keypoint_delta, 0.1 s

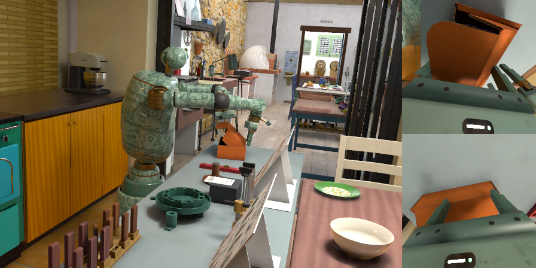R 304 496 2187, -15 99 1, -9 0 -100, 94. L 184 462 2273, 19 97 -15, 97 -20 -10, 110. Base. Camera 1372, 1 21 98, 100 -7 0

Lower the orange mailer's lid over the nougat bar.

R495492506496499500493499501 L475529503527472495538509495 B500500500
